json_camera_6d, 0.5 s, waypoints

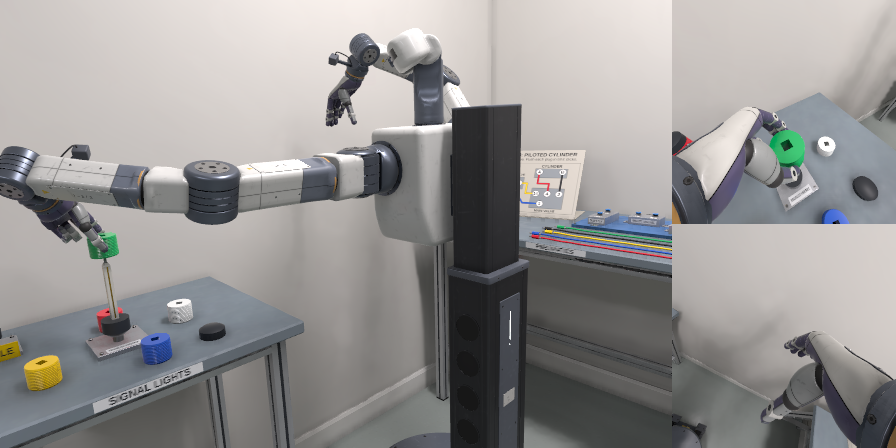R 16 -315 1464, 6 98 21, -63 -12 77, 96, tips 15 -12 123, 21 106 124, 4 106 125, -13 107 122, -28 104 102. L -484 38 981, 48 77 42, 49 17 -86, 49, tips 15 -14 124, 24 -79 125, 6 -79 125, -10 -42 56, -22 -42 51. Base. Camera 1261, -6 -98 -21
{"right": {"position": [0.016, -0.315, 1.464], "rotation": [-0.774, 0.180, -0.608, -0.631, -0.124, 0.766], "gripper": 0.096, "thumb": [0.015, -0.012, 0.123], "index": [0.021, 0.106, 0.124], "middle": [0.004, 0.106, 0.125], "ring": [-0.013, 0.107, 0.122], "little": [-0.028, 0.104, 0.102]}, "left": {"position": [-0.484, 0.038, 0.981], "rotation": [0.730, -0.616, 0.297, 0.489, 0.166, -0.857], "gripper": 0.049, "thumb": [0.015, -0.014, 0.124], "index": [0.024, -0.079, 0.125], "middle": [0.006, -0.079, 0.125], "ring": [-0.010, -0.042, 0.056], "little": [-0.022, -0.042, 0.051]}, "base": [0.000, 0.000, 0.000]}

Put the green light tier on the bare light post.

{"right": {"position": [0.016, -0.315, 1.464], "rotation": [-0.774, 0.180, -0.608, -0.631, -0.124, 0.766], "gripper": 0.096, "thumb": [0.015, -0.012, 0.123], "index": [0.021, 0.106, 0.124], "middle": [0.004, 0.106, 0.125], "ring": [-0.013, 0.107, 0.122], "little": [-0.028, 0.104, 0.102]}, "left": {"position": [-0.480, 0.118, 0.997], "rotation": [0.731, -0.613, 0.299, 0.487, 0.163, -0.858], "gripper": 0.035, "thumb": [0.016, -0.037, 0.120], "index": [0.023, -0.067, 0.124], "middle": [0.006, -0.067, 0.123], "ring": [-0.011, -0.042, 0.056], "little": [-0.022, -0.041, 0.051]}, "base": [0.000, 0.000, 0.000]}
